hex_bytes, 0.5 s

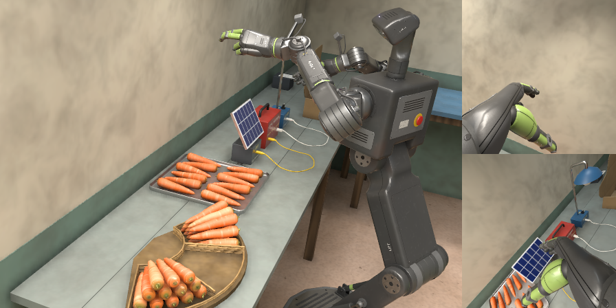R 324 526 1970, -82 49 -30, -21 24 95, 96, tips 15 -12 123, 21 106 124, 4 106 125, -13 107 122, -28 104 102. L 58 351 1635, -45 44 78, 87 42 26, 96, tips 15 12 123, 23 -106 124, 6 -106 125, -10 -40 66, -21 -39 59. Base. Camera 915, 4 41 91, 100 -9 0

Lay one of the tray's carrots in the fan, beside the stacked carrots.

8008008008008008000008008008008008008008008008008008008008008008007A768188D79461D9A6000800800800800800800800800800800800800800800800800800800
